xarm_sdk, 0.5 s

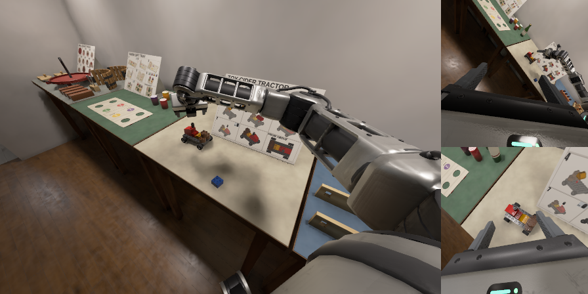R 639 -167 182, 66 -16 -74, -23 -97 0, 88. L 334 411 372, 71 -55 -44, -39 -83 40, 110. Base. Head -26 40. Camera 116 -38 454, 68 -34 -65, -44 -90 0
right.set_servo_cartesian([639.0, -167.2, 181.9, -179.9, -42.4, -13.6])
right.set_gripper_position(677)
left.set_servo_cartesian([333.5, 411.0, 371.8, 137.3, -53.4, 11.7])
left.set_gripper_position(850)
base.move(0.0, 0.0, 0.0)
head.move(-26.3, 40.5)

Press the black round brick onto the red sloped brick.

finish()
